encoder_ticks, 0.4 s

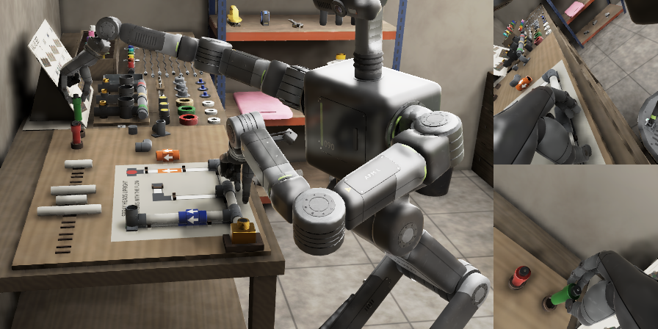R joints 120 82 -99 47 91 -67 -15, 429 -766 993, 0 0 -100, 92 -38 0, 18, tips 13 30 124, 24 64 125, 6 62 125, -10 43 56, -22 41 51. L joints 78 5 -76 110 86 -71 -15, 261 -149 897, 0 0 -100, 43 90 0, 52, tips 14 -13 124, 24 -80 126, 6 -80 125, -10 -40 66, -22 -39 59. Torso joints 227. Base. Camera 1094 1047 1571, -53 -76 -38, -82 57 2
3416,2983,917,2581,3089,1288,1879,18,13,30,124,24,64,125,6,62,125,-10,43,56,-22,41,51,2940,2105,1181,3298,3031,1244,1877,52,14,-13,124,24,-80,126,6,-80,125,-10,-40,66,-22,-39,59,227,0,0,2048

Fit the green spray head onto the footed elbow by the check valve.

3452,3018,968,2794,3037,1201,1972,3,18,61,111,21,46,119,5,48,118,-10,42,56,-22,42,51,2940,2105,1181,3298,3031,1244,1876,52,14,-13,125,24,-81,126,6,-80,125,-10,-41,65,-22,-39,59,227,0,0,2048
